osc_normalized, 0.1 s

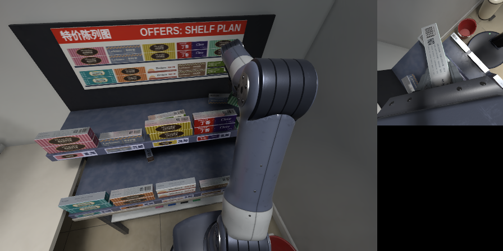R 514 -196 434, -10 -42 -90, -90 42 -10, 41. Base. Head -10 46. Camera 21 139 840, 69 -12 -72, -17 -99 0

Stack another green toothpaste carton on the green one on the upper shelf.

[-0.010, -0.097, -0.080, -0.091, 0.055, 0.157, 0.43, 0.000, 0.000, 0.000, 0.000, 0.000]
